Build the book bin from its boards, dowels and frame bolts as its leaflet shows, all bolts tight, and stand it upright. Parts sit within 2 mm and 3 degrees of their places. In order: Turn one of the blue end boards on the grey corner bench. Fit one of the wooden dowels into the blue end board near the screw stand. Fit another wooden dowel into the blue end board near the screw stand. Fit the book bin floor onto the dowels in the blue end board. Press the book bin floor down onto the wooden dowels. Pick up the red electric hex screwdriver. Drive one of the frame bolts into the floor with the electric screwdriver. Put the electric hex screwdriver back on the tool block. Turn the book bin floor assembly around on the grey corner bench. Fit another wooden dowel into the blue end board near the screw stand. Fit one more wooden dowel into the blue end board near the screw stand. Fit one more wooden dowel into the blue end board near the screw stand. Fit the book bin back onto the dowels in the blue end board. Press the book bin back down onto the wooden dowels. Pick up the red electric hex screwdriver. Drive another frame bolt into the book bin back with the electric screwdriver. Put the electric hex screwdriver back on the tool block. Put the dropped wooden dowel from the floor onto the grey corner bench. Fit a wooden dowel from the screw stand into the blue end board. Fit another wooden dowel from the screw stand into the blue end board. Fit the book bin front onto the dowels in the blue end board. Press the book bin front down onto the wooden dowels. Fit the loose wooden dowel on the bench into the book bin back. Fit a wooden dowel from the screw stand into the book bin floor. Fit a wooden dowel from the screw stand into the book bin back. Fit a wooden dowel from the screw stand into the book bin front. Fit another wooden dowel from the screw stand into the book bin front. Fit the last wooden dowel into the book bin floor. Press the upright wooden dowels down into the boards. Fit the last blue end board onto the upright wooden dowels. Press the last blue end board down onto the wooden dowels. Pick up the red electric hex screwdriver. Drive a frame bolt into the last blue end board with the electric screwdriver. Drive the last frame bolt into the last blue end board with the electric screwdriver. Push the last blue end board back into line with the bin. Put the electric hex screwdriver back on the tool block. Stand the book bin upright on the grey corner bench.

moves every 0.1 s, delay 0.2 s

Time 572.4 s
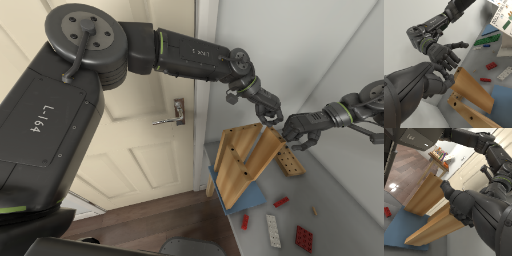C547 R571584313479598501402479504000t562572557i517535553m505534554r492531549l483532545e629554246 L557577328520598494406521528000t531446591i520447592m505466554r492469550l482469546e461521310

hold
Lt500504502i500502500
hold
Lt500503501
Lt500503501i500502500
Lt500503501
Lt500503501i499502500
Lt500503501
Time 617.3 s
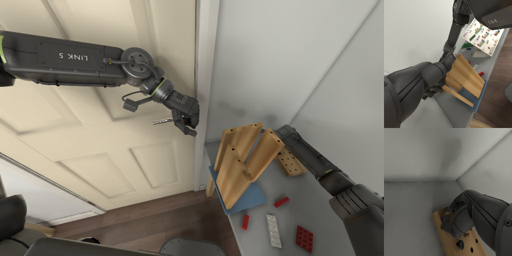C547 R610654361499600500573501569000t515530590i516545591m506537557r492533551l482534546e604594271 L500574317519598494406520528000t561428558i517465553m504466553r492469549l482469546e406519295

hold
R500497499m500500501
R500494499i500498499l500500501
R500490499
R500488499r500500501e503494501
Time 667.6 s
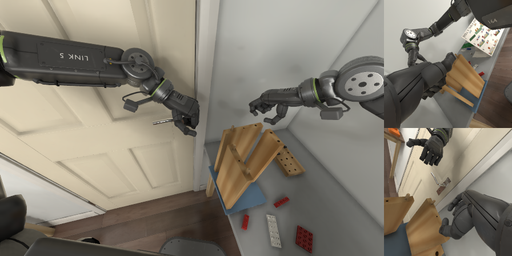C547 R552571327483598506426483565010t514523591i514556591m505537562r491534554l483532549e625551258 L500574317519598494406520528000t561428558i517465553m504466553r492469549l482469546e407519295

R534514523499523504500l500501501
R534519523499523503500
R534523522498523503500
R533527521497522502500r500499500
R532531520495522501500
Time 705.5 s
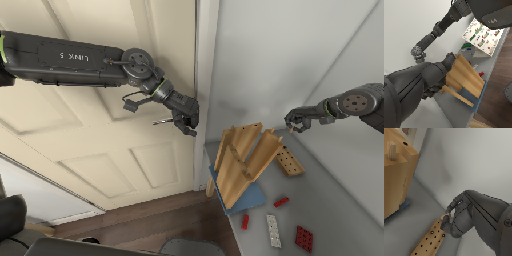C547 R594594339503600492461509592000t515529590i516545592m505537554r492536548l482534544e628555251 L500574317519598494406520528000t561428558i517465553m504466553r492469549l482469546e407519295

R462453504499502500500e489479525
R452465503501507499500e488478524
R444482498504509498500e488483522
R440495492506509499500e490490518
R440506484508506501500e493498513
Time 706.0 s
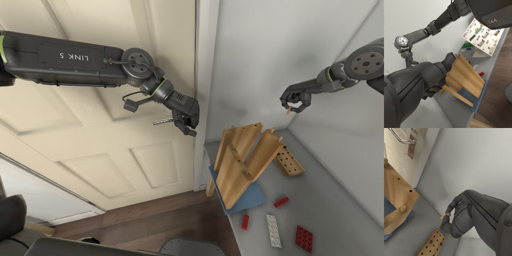C547 R578573340503599490461510592000t515529590i516545592m505537554r492536548l482534544e624546260 L500574317519598494406520528000t561428558i517465553m504466553r492469549l482469546e407519295

R445512480508504503500e496500508
R462517484506502503500e498504505
R480518491
R493514496
hold
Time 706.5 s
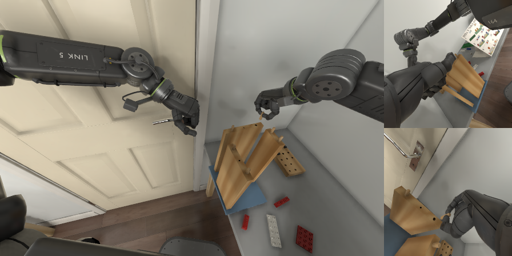C547 R557577335501600500469501595000t515529590i516545592m505537554r492536548l482534544e621544265 L500574317519598494406520528000t561428558i517465553m504466553r492469549l482469546e407519295

hold
hold
R500499499
R500500499501500500500
R501501499503500500500
R501503499504500499500
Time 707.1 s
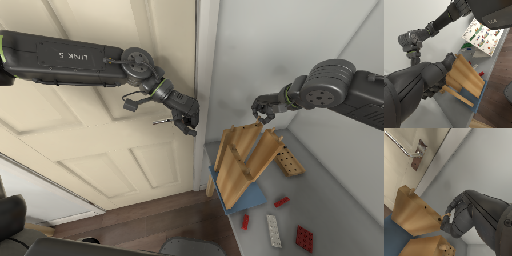C547 R556580334500600500469500595000t515529590i516545592m505537554r492536548l482534544e621545265 L500574317519598494406520528000t561428558i517465553m504466553r492469549l482469546e407519295

R501505498
R500505498
R499505499
R499505499
R499505499
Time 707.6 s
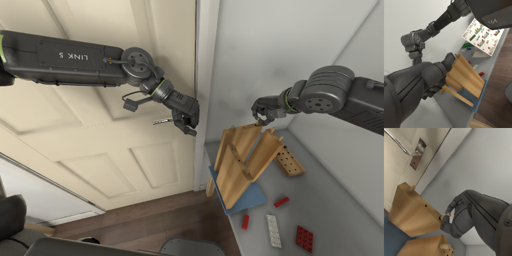C547 R556581334501600504469497595000t515529590i516545592m505537554r492536548l482534544e622546264 L500574317519598494406520528000t561428558i517465553m504466553r492469549l482469546e407519295

R500504499
R500503499
hold
hold
hold
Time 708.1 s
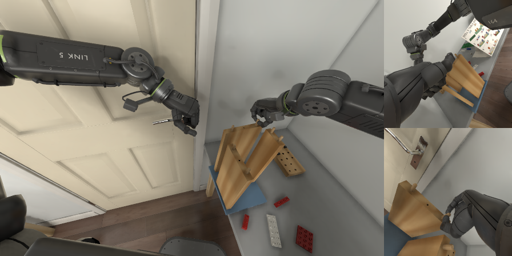C547 R556583334501600504469497595000t515529590i516545591m505537554r492536548l482534544e622547264 L500574317519598494406520528000t561428558i517465553m504466553r492469549l482469546e407519295

hold
Rt501508497i501494497m500500501r500500501l500500501
R500502499t501513494i502489494
R500503499t501515492i502487492m500500499r499500500l500501500
R500505499i502486491r500500499
R500507499t502515491l500501499
R500508499m500500499r500501499l500500499
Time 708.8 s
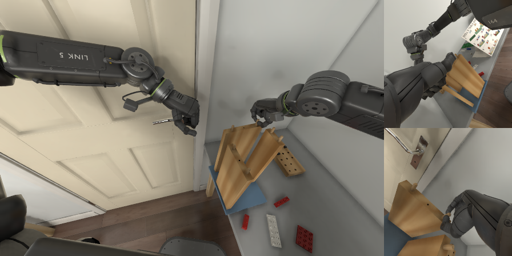C547 R556583335501600504469497595000t515529590i516545592m505537555r492536549l482534544e622547264 L500574317519598494406520528000t561428558i517465553m504466553r492469549l482469546e407519295

R500509499
hold
hold
hold
R500504500t501511495i502489494 L517498486501505503500
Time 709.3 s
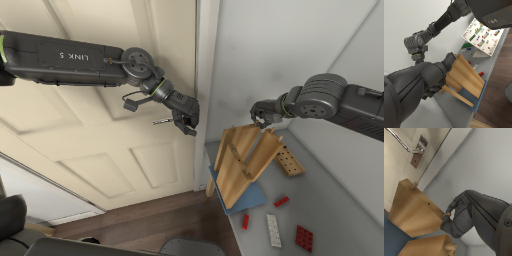C547 R556585335501600504469496595000t515529589i516545591m505537553r491536548l481535543e622548265 L500574317519598494406520528000t561428558i517465553m504466553r492469549l482469546e407519296

R500501499t500504498i500496498 L533497473503509506500
R500499499t500499500i500501500 L544497464503512507500
R501496499t500499500 L545499463503512507500
R500491499t500498500i500503500 L540504465503511506500
R499484499t500498500i500503500 L535508468503510505500
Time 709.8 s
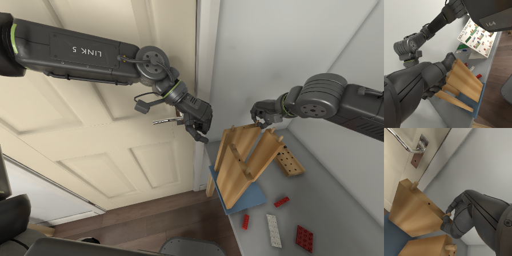C547 R556585335501600504469497595000t515529589i516545591m505537553r491536547l481535543e622548264 L509573310513599495408514536000t561428558i517465553m504466553r492469549l482469546e416514298

R499472498t500494501i499507500m500500501r500499501l500500501 L531512471503509505500
R499463498i499508500m500499505r500500501l500500502 L529514473502508505500
R499470499t500498501i499506500m500500505r500499503l501498504 L528515475502508504500
R499483499m500500505r500497504l500499502 L527514476502508504500
Rm500500505r500498505l501498504 L518510483
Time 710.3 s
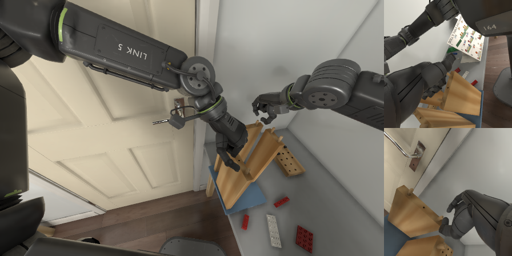C547 R556577334501600504469497595009t515523590i515552591m505537555r491536548l481535544e622545264 L524577297503600498413504550000t561428558i517465553m504466553r492469549l482469546e436507301

Rr500500503
Rr500501503l501499503
R497499499m500500501r500500502
Rl500500501
hold
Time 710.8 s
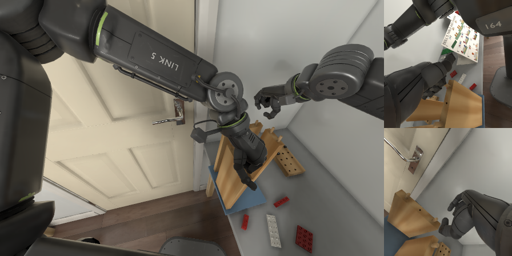C547 R556573334501600503469497595010t515523590i515555591m505536562r491534553l482533549e621543265 L531581291499600500417499556000t561428558i517465553m504466553r492469549l482469546e446506302

L500500499
L500500499
L500500499
hold
hold
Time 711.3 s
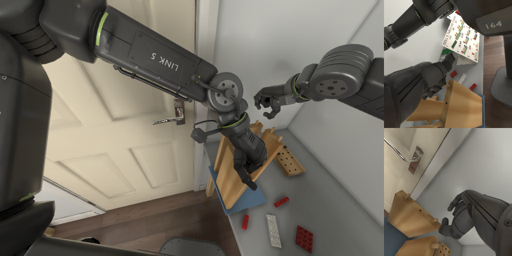C547 R556572334501600504469497595010t515523590i515555591m505536562r491534555l482533550e621543265 L531581291499600500417500556000t561428558i517465553m504466553r492469549l482469546e446506302

Rt510508505i503493502m499498492r500498494l501499496
Rt510515504i503488493
R499499499t510521498i503488493m500498493
Rt507525491i501489492
Rt505525488i500491491
Ri499491491
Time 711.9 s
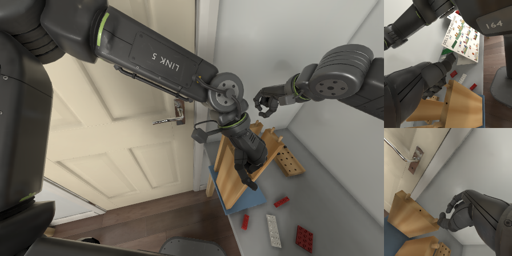C547 R556572334501600504469497595000t524536594i518545587m504535555r492532550l482532546e621543265 L532581291500600500417500556000t561428558i517465553m504466553r492469549l482469546e447506302

Rt501514493i498492490
Rt500509496i499493490
Rt500507498i499493490
Rt500505498i499493490
Rt503503499i499495490
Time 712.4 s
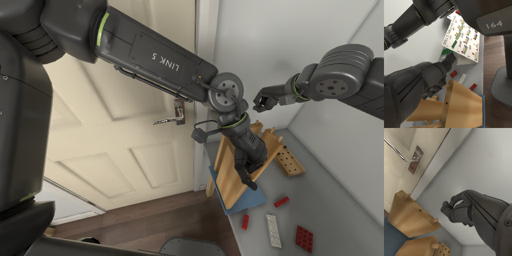C547 R556572334501600504469497595000t532555587i518538579m505534554r492532550l482531546e621543265 L532581291500600500417500556000t561428558i517465553m504466553r492469549l482469546e447506302

Rt505502498i499496490
Rt506501498i500497490
Rt505501498i500499492
Rt504501498i500500493
Rt504501498i500502495
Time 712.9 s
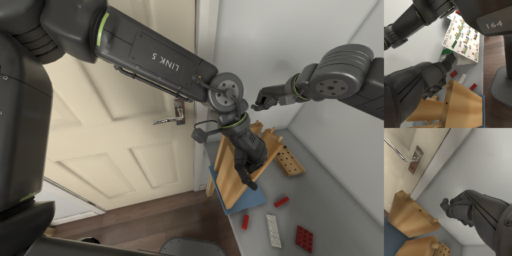C547 R556572334501600504469497595000t536560585i516531566m505534554r492532549l482532546e621543265 L532581291500600500417500556000t561428558i517465553m504466553r492469549l482469546e447506302

R498500499i501502496
Rt503500499i501503497
Rt503500499i501503497
Rt503500498i500503497
Rt503501498
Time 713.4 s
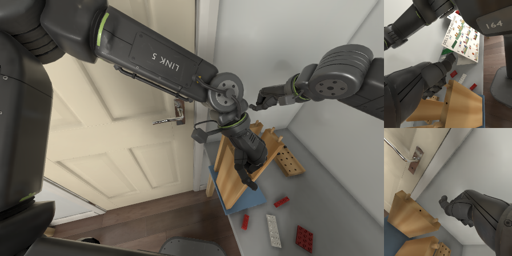C547 R556573334501600504469497595000t542561582i517532557m505534554r492532549l482532546e621544265 L532581291500600500417500556000t561428558i517465553m504466553r492469549l482469546e447506302

Rt503501498
Rt501500500
Rt503501498
Rt503501498
hold
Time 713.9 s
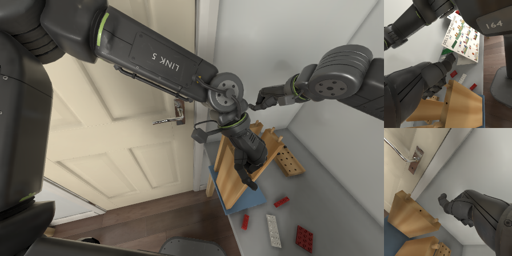C547 R556573334501600504469497595000t547562580i517535553m505534554r492532549l482532546e621544265 L532581291500600500417500556000t561428558i517465553m504466553r492469549l482469546e447506302

Rt502501498
Rt502501498
Rt502501498
Rt502501498
Rt502501498
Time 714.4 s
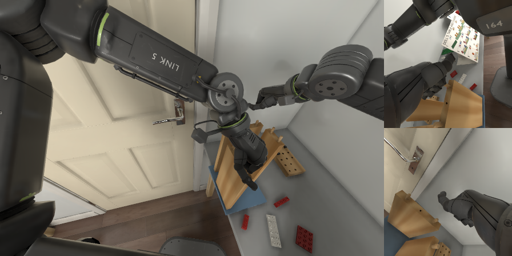C547 R556573334501600504469497595000t551564576i517535553m505534554r492532549l482532546e621544265 L532581291500600500417500556000t561428558i517465553m504466553r492469549l482469546e447506302

Rt502501498
Rt502501497
Rt504502495
Rt505503493
Rt505504492
R499502497500497500500t504504491
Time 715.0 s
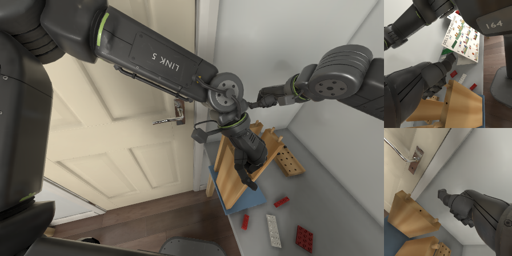C547 R556573334501600504469497595000t555565572i517535553m505534554r492532549l483532546e621544265 L532581291500600500417500556000t561428558i517465553m504466553r492469549l482469546e447506302

R499507494500493500500t503504491 L499500499
R499511492499490500500t502503493 L499501499
R500514490499488500500
R500516489498486501500t501501498 L499502499
R500519488498485501500e506508489 L499503499
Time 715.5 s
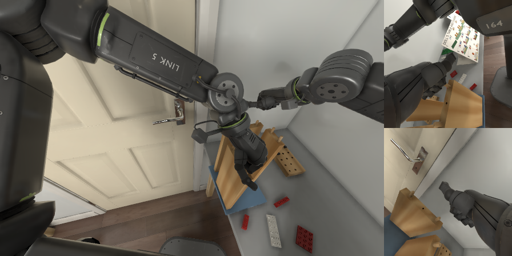C547 R556575333501600503463497593000t561571559i517535553m505534554r492532549l483532546e622545263 L532581291500600500417500556000t561428558i517465553m504466553r492469549l482469546e447507302

R500520490498487501500e504507492 L498505499
R499519493499492500500e503506495 L498507499
R499517497499496500500e501504498 L498508499
R499515499e500504500 L499507499
R499515499 L499506499
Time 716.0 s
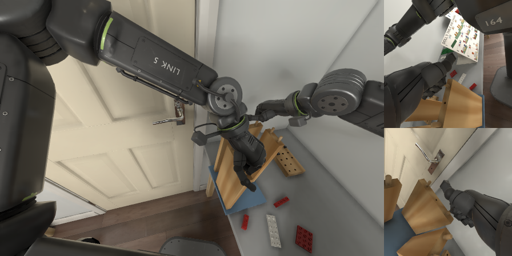C547 R556583329500600501446499584000t562572558i517535553m505534554r492532549l483532546e624549260 L532584291500600500417500556000t561428558i517465553m504466553r492469549l482469546e447507303

R499518499m499500501 L499506500m501500501
R500521499 L499509500
R500522499m498500502 L499511500m501499502
R499521498m499501502 L499512501m500498502
R500519498m499502503 L499512501m499498503
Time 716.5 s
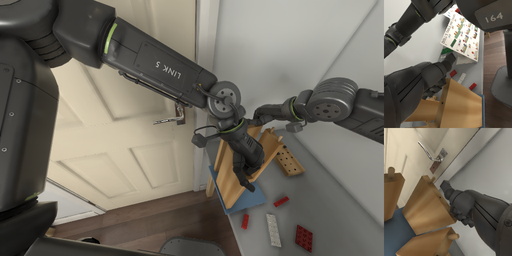C547 R556587330499600503445497583000t562572558i517535553m505533553r492532549l483532546e625550260 L532585292500600500417500555000t561428558i517465553m505467553r492469549l482469546e448509305

R500518498m500503503 L499513501m499497504
Rm500504503 L499514501m498497504
R499515499m501504503 L499516500m499497505
R499512499m501503504 L499520500m499498506
R499510499 L499521500
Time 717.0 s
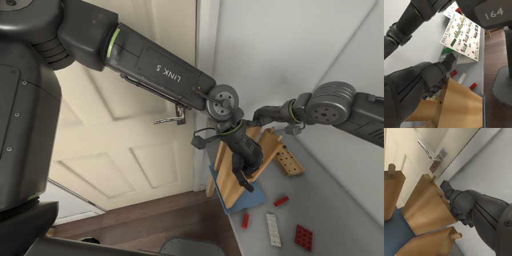C547 R557588331499600504445496584000t562572558i517535553m504534553r492532549l483532546e625550260 L532587292502600500417502555000t561428558i517465553m504466553r492469549l482469546e448510306

Rm500500505 L498520500m501499507
Rm499499504
Rm498497503 Lm503500506
Rm497498501 Lm502500505
R499510501m497499498 L498516501m501500503
